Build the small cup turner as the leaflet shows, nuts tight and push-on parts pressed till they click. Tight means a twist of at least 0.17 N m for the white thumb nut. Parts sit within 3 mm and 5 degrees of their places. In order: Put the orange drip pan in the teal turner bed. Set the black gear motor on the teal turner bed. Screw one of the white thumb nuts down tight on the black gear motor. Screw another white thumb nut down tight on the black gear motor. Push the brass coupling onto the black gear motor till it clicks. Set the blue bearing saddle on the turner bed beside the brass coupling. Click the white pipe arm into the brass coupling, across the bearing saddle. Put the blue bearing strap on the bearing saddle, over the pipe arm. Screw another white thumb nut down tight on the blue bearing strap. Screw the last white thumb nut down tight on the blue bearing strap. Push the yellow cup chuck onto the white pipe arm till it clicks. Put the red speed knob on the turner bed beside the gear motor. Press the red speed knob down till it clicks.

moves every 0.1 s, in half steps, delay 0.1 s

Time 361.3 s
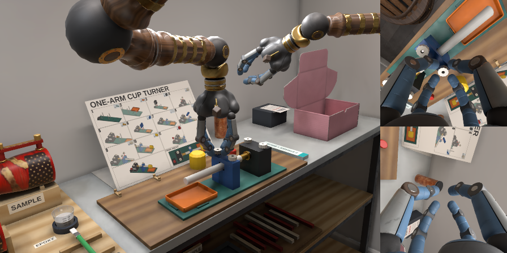C519 R547557557433558547501437578034t500473679i526500678m500527679r474500678e698510515 L514598485500600500441500419033t500526679i526500679m500473679r473500679e464510395

L500500498500394500500e539558473
L499500496500396500500
L501500496500396502500
L502500498500394502500e555560478
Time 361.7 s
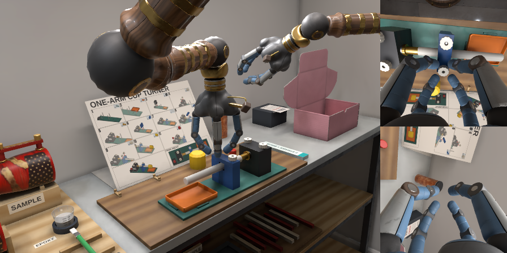C519 R547557557433557547501437578034t500473679i526500678m500527679r474500678e698510515 L514598485500600500507500400033t500526679i526500679m500473679r473500679e471519390

L502498498500396502500
L500498498500396502500
L500500498500394502500e565552487
L500500498500394502500
